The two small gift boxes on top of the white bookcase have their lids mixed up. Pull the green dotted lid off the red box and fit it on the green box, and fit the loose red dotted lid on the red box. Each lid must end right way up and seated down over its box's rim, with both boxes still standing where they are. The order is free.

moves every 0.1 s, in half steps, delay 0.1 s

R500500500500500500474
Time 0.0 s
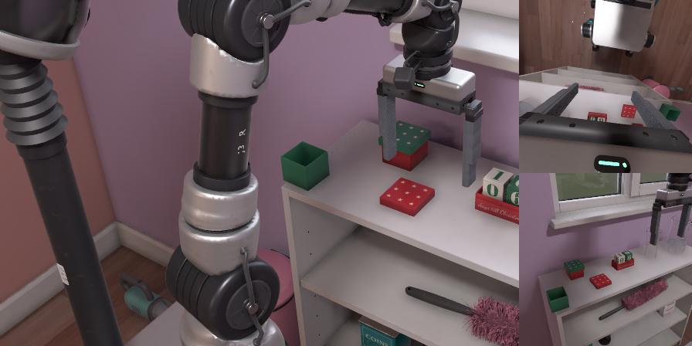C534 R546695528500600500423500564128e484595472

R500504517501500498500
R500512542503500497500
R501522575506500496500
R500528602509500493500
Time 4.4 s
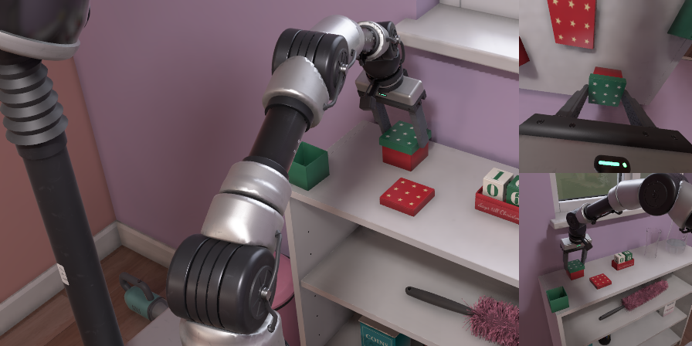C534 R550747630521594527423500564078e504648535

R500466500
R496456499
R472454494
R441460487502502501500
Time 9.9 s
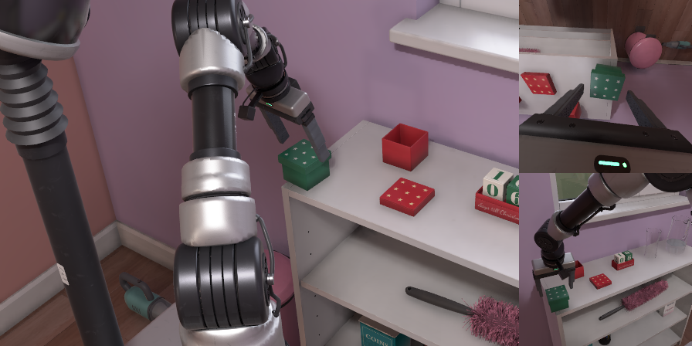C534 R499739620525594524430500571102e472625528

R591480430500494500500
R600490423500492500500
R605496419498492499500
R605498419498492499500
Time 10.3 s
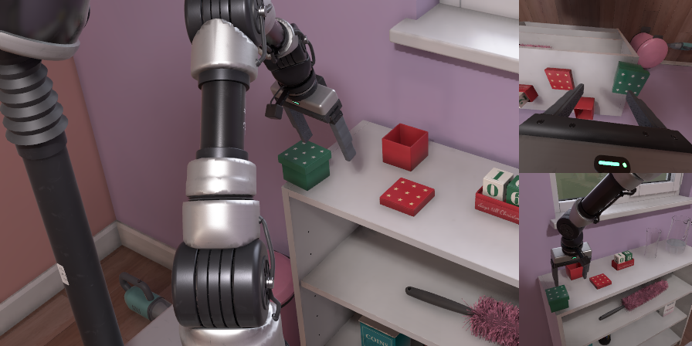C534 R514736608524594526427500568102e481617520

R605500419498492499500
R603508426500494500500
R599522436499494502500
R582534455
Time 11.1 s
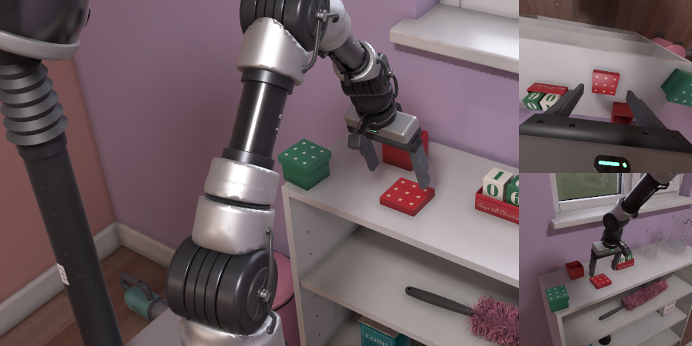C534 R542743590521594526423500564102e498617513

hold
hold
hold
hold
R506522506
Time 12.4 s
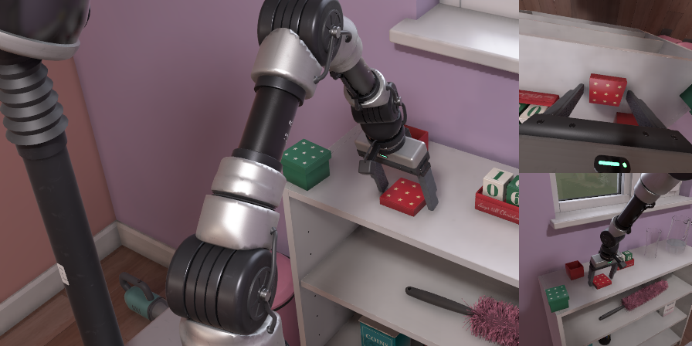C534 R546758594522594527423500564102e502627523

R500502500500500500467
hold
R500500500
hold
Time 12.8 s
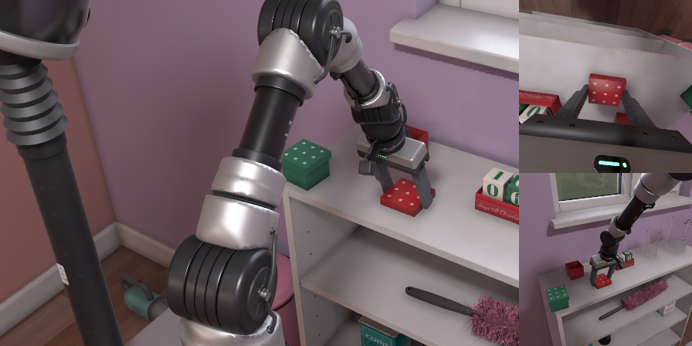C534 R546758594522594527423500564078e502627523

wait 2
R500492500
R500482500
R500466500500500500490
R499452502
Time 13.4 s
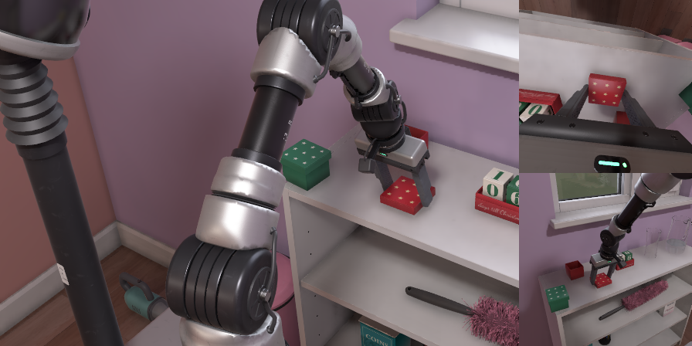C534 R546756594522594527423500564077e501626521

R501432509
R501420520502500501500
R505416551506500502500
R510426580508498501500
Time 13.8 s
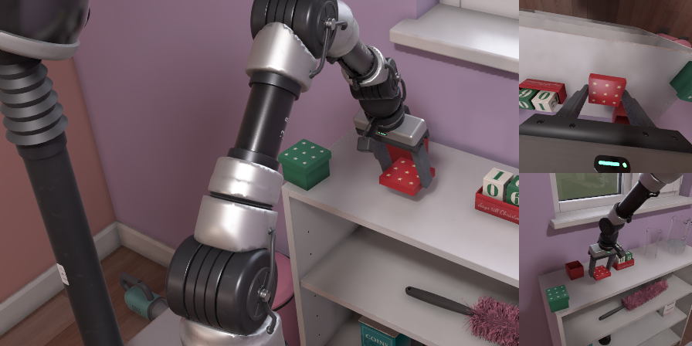C534 R546743598522593528423499564077e500621517

R513450607510498501500
R513472619510498501500
R512492621510500501500
R512504610510500501500
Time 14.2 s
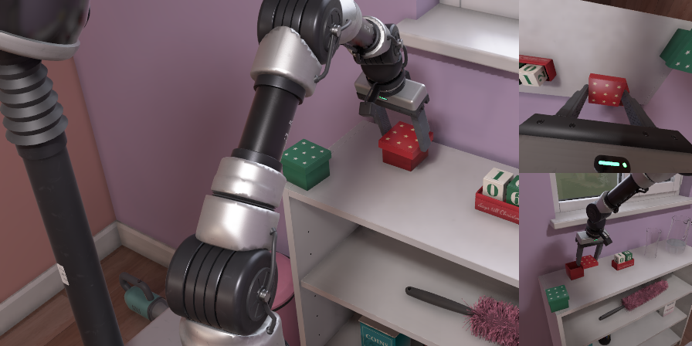C534 R548736617521592533423495563077e502628523

R508514584
R505518557
R502516530
R502510513
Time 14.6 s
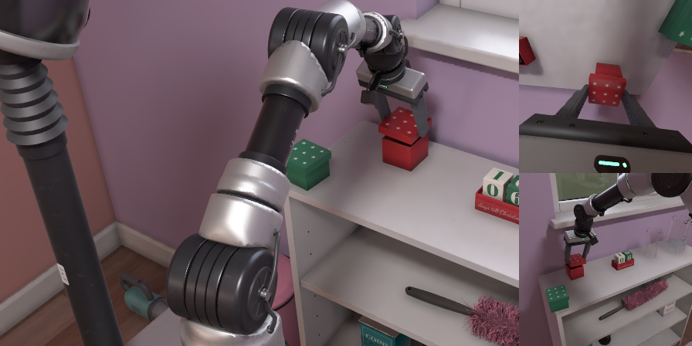C534 R550739629520591535423493563077e504638530

hold
R500502500
hold
hold
hold
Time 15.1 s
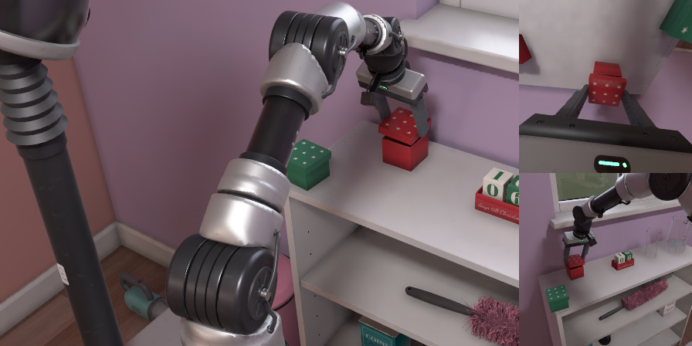C534 R550739630520591536423493563077e504639530

R500502500
R500506500501500498500
R500510500
R501512498
R503514499
R502514501
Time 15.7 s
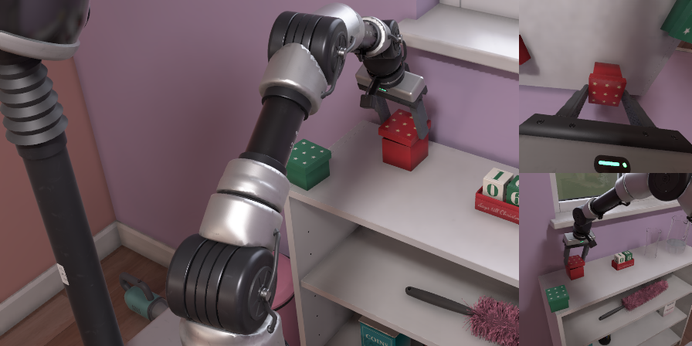C534 R550741630521591536423493563077e504639531

R501512504
R499506508
R499506508496500499500
R500510506490500499500
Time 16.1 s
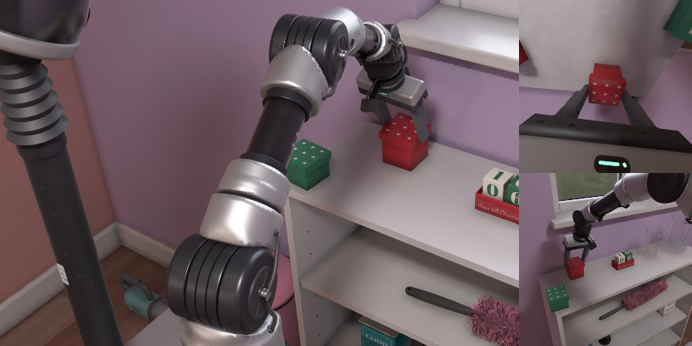C534 R550743630521591536423493563077e504641532

R499514502486500497500
R500516500486500497500
R499514497488500498500
R501514496
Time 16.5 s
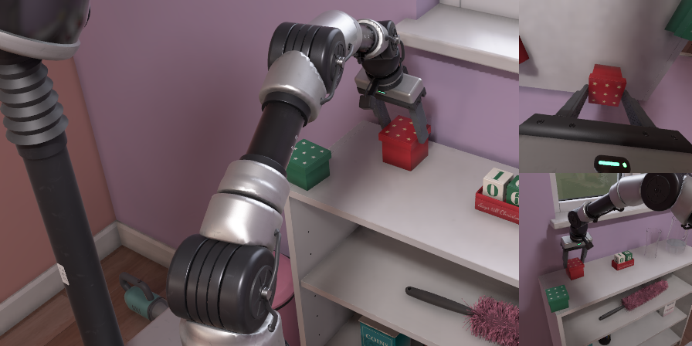C534 R550745631522593529423499563077e503646535

R501514498
R501516498
R500514500
hold
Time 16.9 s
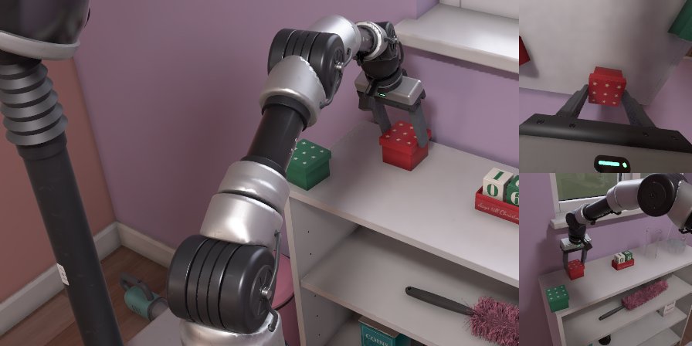C534 R550747630522594527423500563077e503648536

R500500500
hold
hold
hold
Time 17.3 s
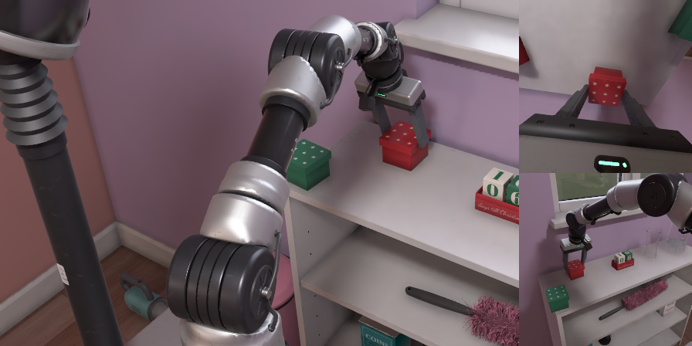C534 R550747630522594527423500564077e503648536

hold
hold
R500502500500500500525
hold
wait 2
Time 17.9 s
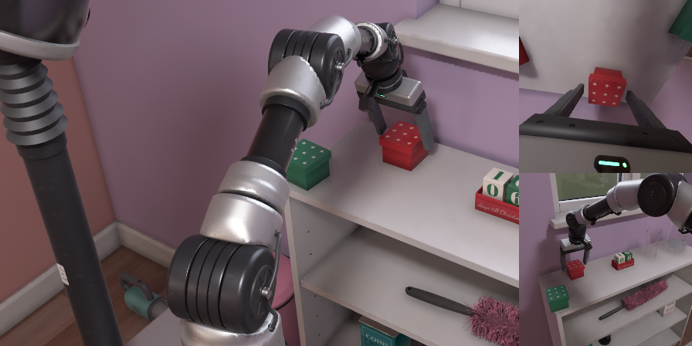C534 R550747630522594527423500564102e503648536

R500498500
R500492500
R500482500
R500466500
R498452499
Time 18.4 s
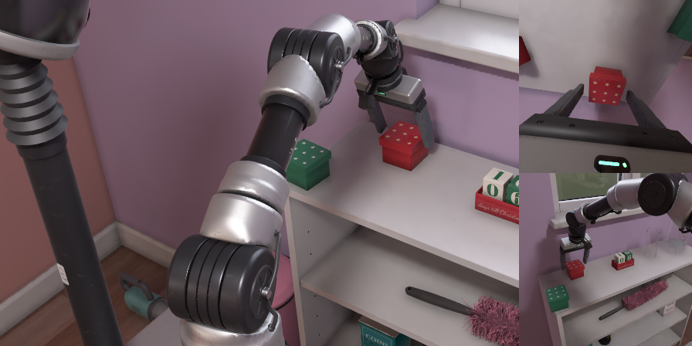C534 R550745630522594527423500564102e502647535

R493436489
R483428475500500500526
R472422458
R465424443
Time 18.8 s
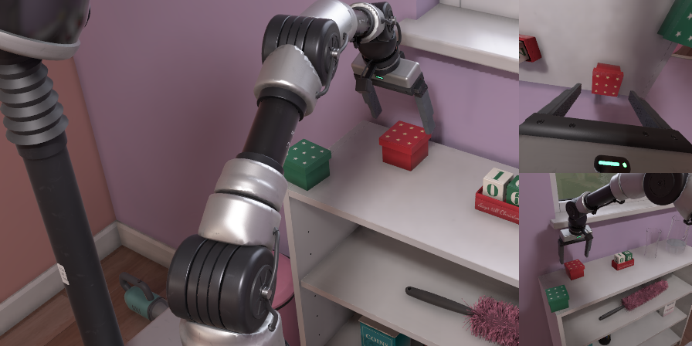C534 R547733627523594527423500564128e500637531

R462432433
R463444432
R470462447
R482478466
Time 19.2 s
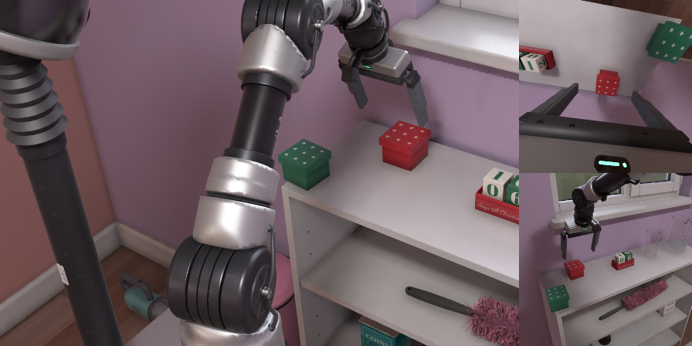C534 R541722616523593528423500563128e495622521

R493490485
hold
hold
hold
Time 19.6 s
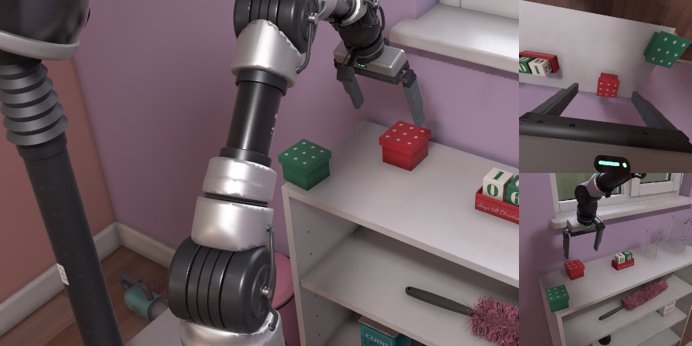C534 R540721614523594527423500564128e494620519

hold
hold
hold
hold
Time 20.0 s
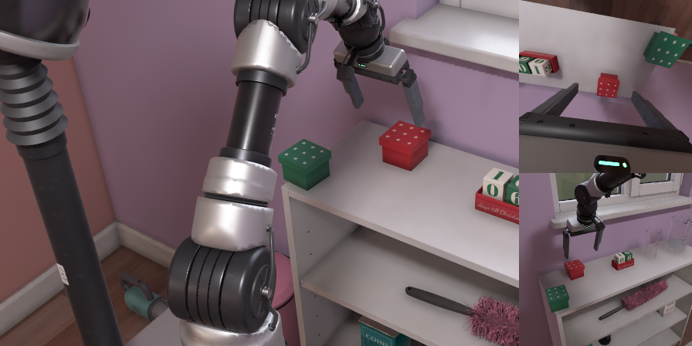C534 R540721614523594527423500564128e494620519

hold
hold
hold
hold
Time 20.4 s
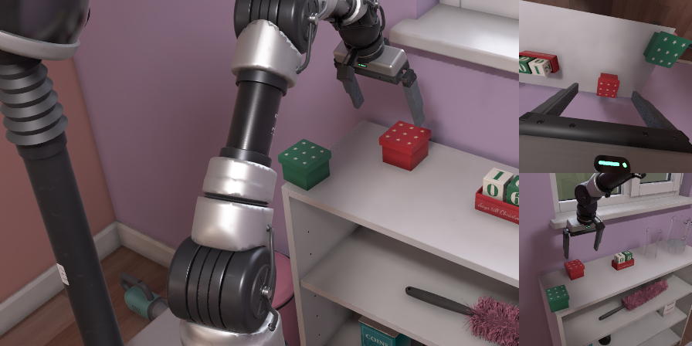C534 R540721614523594527423500564128e494620519

done
